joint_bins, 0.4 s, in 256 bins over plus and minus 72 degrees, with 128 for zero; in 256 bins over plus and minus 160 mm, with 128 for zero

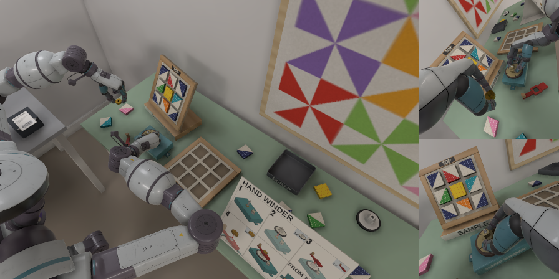R joints 115 18 -93 126 19 -86 149, 628 230 68, 29 71 -64, 93 -37 0, 14, tips 21 33 153, 23 80 155, 9 54 84. L joints -1 90 54 121 102 -68 -5, 590 408 186, 1 0 -100, -80 60 0, 12, tips 22 -35 153, 23 -79 155, 9 -56 78. Torso joints 291. Base. Camera 423 -568 1099, 33 48 -81, 80 -60 -2

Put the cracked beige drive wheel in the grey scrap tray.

133 128 134 130 137 125 126 1 128 128 128 128 128 128 128 129 125 128 128 128 128 128 128 128 0 128 128 128 128 128 128 128 128 128 128 128 128 128
